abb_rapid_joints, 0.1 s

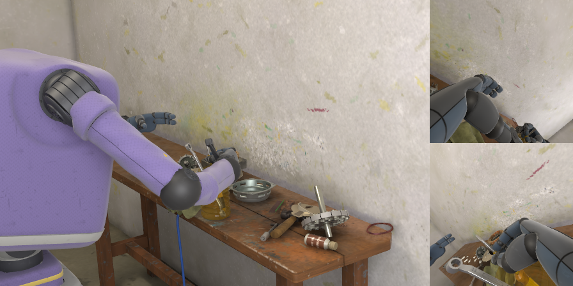R joints 46 43 -55 95 128 -20 -1, 557 -91 785, -14 96 -26, 99 16 5, 0, tips 17 29 106, 26 44 106, 7 44 106. L joints 12 23 -2 112 94 -41 25, 522 164 848, 7 -100 1, -100 -7 -2, 83, tips 17 11 104, 26 -92 107, 7 -92 107. Torso joints 204. Camera -434 -1761 1369, 50 83 -27, 85 -53 -6
T_ROB_R: MoveAbsJ [46.4,42.9,-55.1,94.7,128.2,-19.7,-1.3], vmax, fine, tool0;
T_ROB_R: g_MoveTo 0.0;
T_ROB_R: Set_thumb [17.2,28.8,105.9];
T_ROB_R: Set_index [26.3,44.3,106.2];
T_ROB_R: Set_middle [7.2,44.3,106.2];
T_ROB_L: MoveAbsJ [11.9,22.5,-2.4,111.7,94.4,-41.0,25.5], vmax, fine, tool0;
T_ROB_L: g_MoveTo 82.6;
T_ROB_L: Set_thumb [16.8,10.8,104.2];
T_ROB_L: Set_index [26.3,-91.7,106.6];
T_ROB_L: Set_middle [7.2,-91.7,106.6];
Set_torso [204.3];

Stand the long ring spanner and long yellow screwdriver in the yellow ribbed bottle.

T_ROB_R: MoveAbsJ [44.9,41.8,-53.8,93.3,128.5,-20.8,-3.1], vmax, fine, tool0;
T_ROB_R: Set_thumb [22.0,64.8,86.5];
T_ROB_R: Set_index [26.3,21.4,90.2];
T_ROB_R: Set_middle [7.2,30.4,98.3];
